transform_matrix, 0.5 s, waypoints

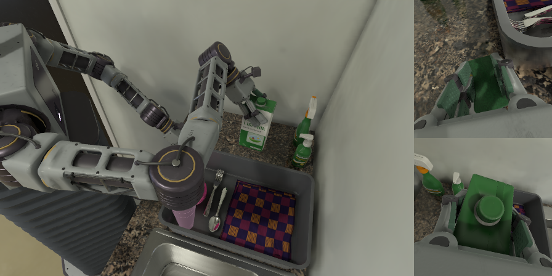R 688 -279 323, 46 -56 -69, -77 -64 -1, 59. L 522 -111 47, 55 -51 -66, -62 -78 9, 39. Camera 260 -733 893, 30 58 -76, 89 -45 0
right matrix: 0.435 -0.771 0.465 0.688 -0.535 -0.637 -0.555 -0.279 0.724 -0.007 -0.690 0.323; gripper: 0.059
left matrix: 0.556 -0.624 0.549 0.522 -0.364 -0.777 -0.514 -0.111 0.747 0.086 -0.659 0.047; gripper: 0.039

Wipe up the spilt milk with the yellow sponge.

right matrix: 0.436 -0.771 0.465 0.688 -0.535 -0.637 -0.556 -0.279 0.724 -0.007 -0.689 0.324; gripper: 0.049
left matrix: 0.556 -0.624 0.548 0.521 -0.365 -0.776 -0.514 -0.111 0.747 0.086 -0.660 0.038; gripper: 0.037
